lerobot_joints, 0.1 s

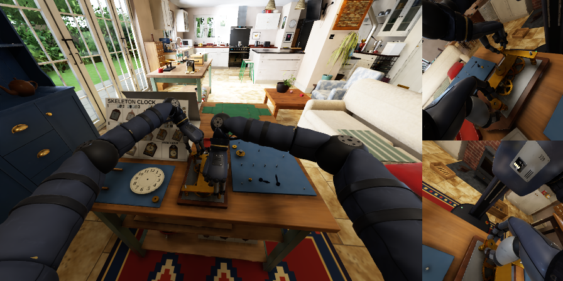R joints 91 12 -93 78 127 -99 -106, 438 -7 84, -1 0 -100, -99 11 1, 17, tips 16 31 124, 23 63 125, 7 63 125, -10 43 56, -22 42 51. L joints 84 20 -75 47 115 -94 -87, 614 114 86, 0 -1 -100, 44 90 -1, 29, tips 14 -25 124, 24 -69 126, 6 -69 125, -10 -41 66, -21 -39 59. Torso joints 579. Base. Camera 137 5 513, 80 5 -60, 6 -100 0
{"right_j1.pos": 90.7, "right_j2.pos": 12.3, "right_j3.pos": -92.6, "right_j4.pos": 77.6, "right_j5.pos": 126.9, "right_j6.pos": -99.3, "right_j7.pos": -106.4, "right_grip.pos": 17, "right_thumb_x.pos": 16.2, "right_thumb_y.pos": 31.0, "right_thumb_z.pos": 124.2, "right_index_x.pos": 23.4, "right_index_y.pos": 63.0, "right_index_z.pos": 125.1, "right_middle_x.pos": 6.5, "right_middle_y.pos": 62.5, "right_middle_z.pos": 125.5, "right_ring_x.pos": -10.2, "right_ring_y.pos": 42.5, "right_ring_z.pos": 56.2, "right_little_x.pos": -21.8, "right_little_y.pos": 42.0, "right_little_z.pos": 51.3, "left_j1.pos": 83.7, "left_j2.pos": 20.0, "left_j3.pos": -75.2, "left_j4.pos": 46.9, "left_j5.pos": 114.5, "left_j6.pos": -93.9, "left_j7.pos": -87.3, "left_grip.pos": 30, "left_thumb_x.pos": 14.5, "left_thumb_y.pos": -25.0, "left_thumb_z.pos": 124.2, "left_index_x.pos": 23.8, "left_index_y.pos": -69.1, "left_index_z.pos": 125.5, "left_middle_x.pos": 6.2, "left_middle_y.pos": -68.7, "left_middle_z.pos": 125.1, "left_ring_x.pos": -9.8, "left_ring_y.pos": -40.7, "left_ring_z.pos": 65.7, "left_little_x.pos": -21.1, "left_little_y.pos": -38.7, "left_little_z.pos": 59.3, "t1.pos": 579.4, "forward.pos": 0.0, "left.pos": 0.0, "turn_left.pos": 0.0}

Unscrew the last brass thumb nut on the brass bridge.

{"right_j1.pos": 91.0, "right_j2.pos": 11.6, "right_j3.pos": -92.7, "right_j4.pos": 77.1, "right_j5.pos": 126.7, "right_j6.pos": -100.0, "right_j7.pos": -106.6, "right_grip.pos": 2, "right_thumb_x.pos": 13.9, "right_thumb_y.pos": 48.7, "right_thumb_z.pos": 118.2, "right_index_x.pos": 22.6, "right_index_y.pos": 54.4, "right_index_z.pos": 122.1, "right_middle_x.pos": 6.0, "right_middle_y.pos": 52.4, "right_middle_z.pos": 121.3, "right_ring_x.pos": -10.5, "right_ring_y.pos": 42.0, "right_ring_z.pos": 55.7, "right_little_x.pos": -21.2, "right_little_y.pos": 41.1, "right_little_z.pos": 52.0, "left_j1.pos": 84.0, "left_j2.pos": 19.6, "left_j3.pos": -75.5, "left_j4.pos": 46.3, "left_j5.pos": 114.2, "left_j6.pos": -94.4, "left_j7.pos": -87.7, "left_grip.pos": 30, "left_thumb_x.pos": 14.6, "left_thumb_y.pos": -25.1, "left_thumb_z.pos": 124.2, "left_index_x.pos": 23.8, "left_index_y.pos": -69.2, "left_index_z.pos": 125.5, "left_middle_x.pos": 6.2, "left_middle_y.pos": -68.0, "left_middle_z.pos": 124.9, "left_ring_x.pos": -9.9, "left_ring_y.pos": -40.7, "left_ring_z.pos": 65.8, "left_little_x.pos": -20.8, "left_little_y.pos": -38.8, "left_little_z.pos": 59.3, "t1.pos": 579.2, "forward.pos": 0.0, "left.pos": 0.0, "turn_left.pos": 0.0}
